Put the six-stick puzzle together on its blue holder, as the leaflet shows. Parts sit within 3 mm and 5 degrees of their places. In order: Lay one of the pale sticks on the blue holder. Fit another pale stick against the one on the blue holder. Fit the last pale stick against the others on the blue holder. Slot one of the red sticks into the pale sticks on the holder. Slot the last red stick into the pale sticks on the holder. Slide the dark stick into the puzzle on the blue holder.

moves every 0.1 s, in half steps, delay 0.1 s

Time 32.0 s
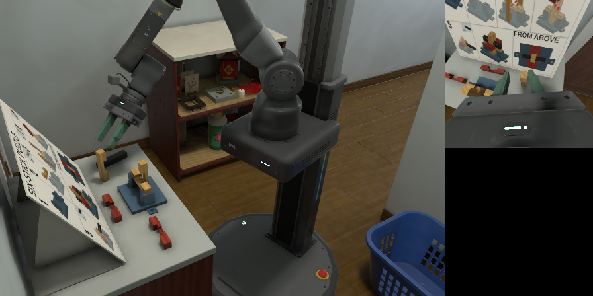C534 R424651483450565443425501566040e483523518

R495498504500510500500
hold
hold
hold
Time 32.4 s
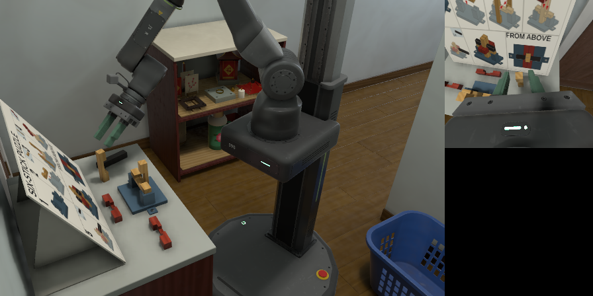C534 R422651484446565446430500571040e484523517

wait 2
R497510493
R492522486
R487528484501502502500
R487526484
R490520487500500500500
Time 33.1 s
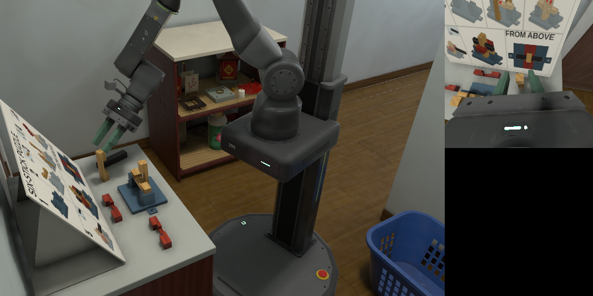C534 R420655482445565447430500571040e479526516

R494514491
R498508496
hold
hold
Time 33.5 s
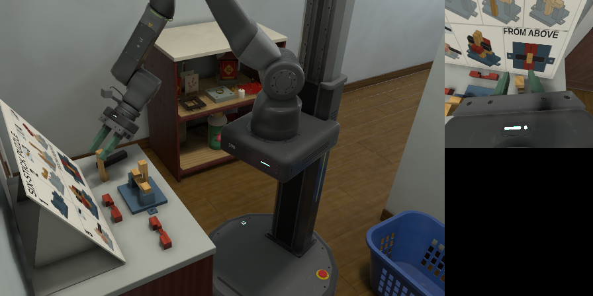C534 R418659480446565447430500571040e475530515

R502498499500500500460
hold
hold
hold
hold
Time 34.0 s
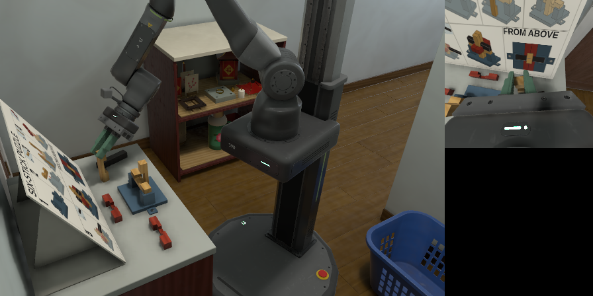C534 R418659480446565447430500571018e475530515

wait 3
R507478495500502500500
R514460486500504500500
R531468464500510500500
R543484446500516500500
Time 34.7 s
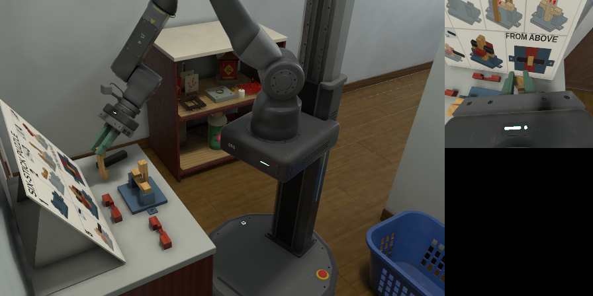C534 R420655478445565447431500572018e479526514

R546490442501516502500
R543492448498516501500
R540494451498514501500
R539494454500514500500
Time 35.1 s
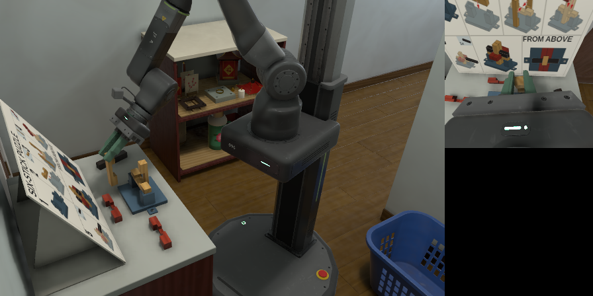C534 R429652466439565455441500580018e484523507

R543500467498512501500
R547508483498510501500
R538512497
R525512507500502500500
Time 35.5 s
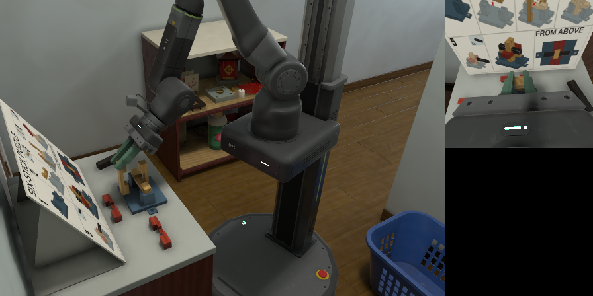C534 R438653459435565461448500586018e485524500

R512508508
hold
hold
R502498499
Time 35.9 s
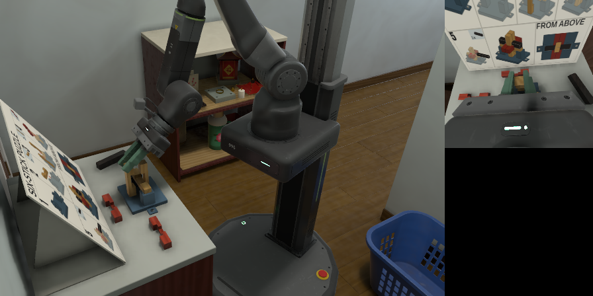C534 R441655460434565461449500586018e483525500

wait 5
R505504502
R510510504
R510508504497500499500
R510502504
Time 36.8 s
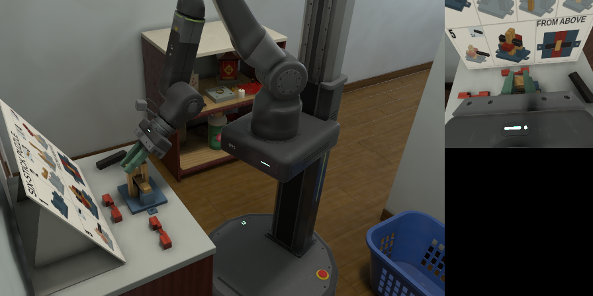C534 R442656460435565461449500586018e482526499

R511500506
R511500506
R511500506
R511500506
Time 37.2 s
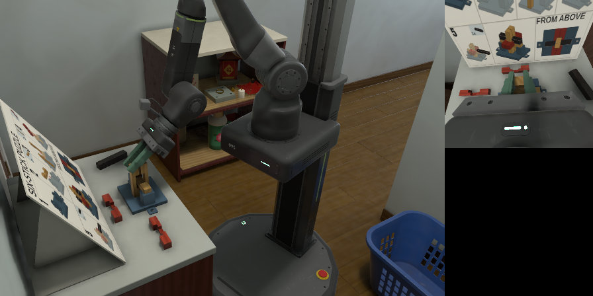C534 R444656462435565460449501586018e481526500

R508500503
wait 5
R502500499500500500512
hold
hold
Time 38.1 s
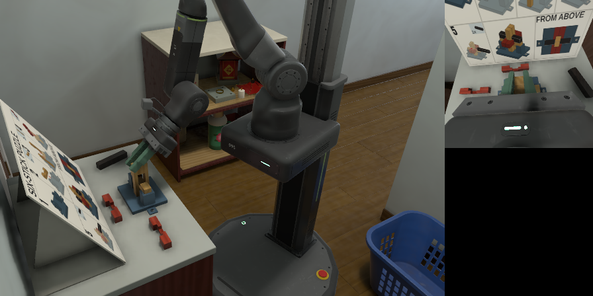C534 R445656462435565461449501586018e481526500

hold
hold
hold
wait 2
R513478505
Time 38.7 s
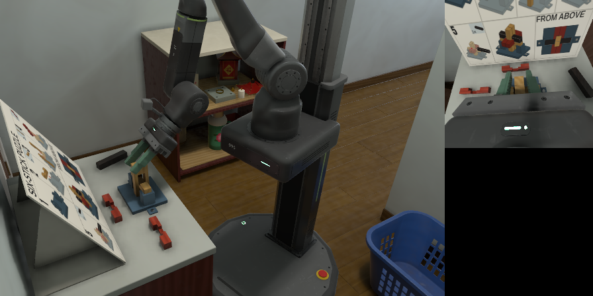C534 R445656462435565461449501586030e481526500

R525458509
R536456494495500493500
R540466471489496485540
R537478459487494479540
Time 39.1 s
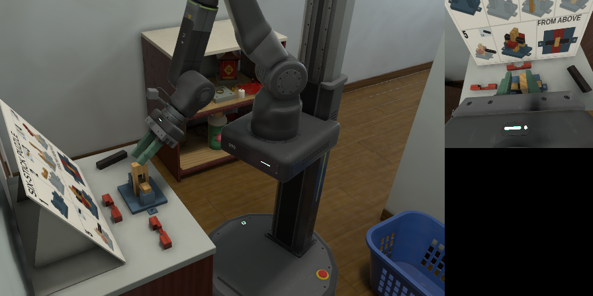C534 R451649461437566458449506586030e491519502

R536488455491494478540
R536492455498494479540
R536496455501494482540
R536502457505494487540
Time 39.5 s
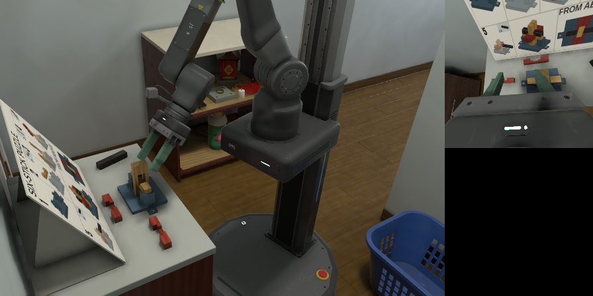C534 R459646452451573452447518583077e504513500

R535510460511496489525
R531520464513500490500
R528530467515502494500e510512446
R524538473516502496500e503518438
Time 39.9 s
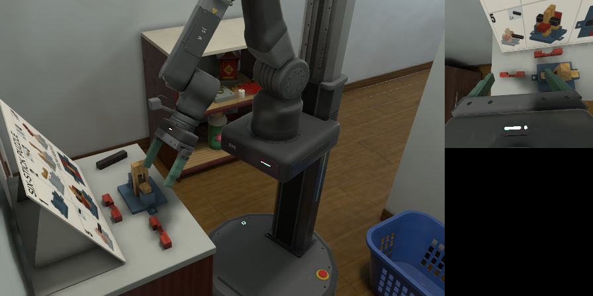C534 R466649443457580458446515583110e511512492

R521542476515504500500e500524431
R518548480512506504500
R514548481510508509500
R511546485507506512500
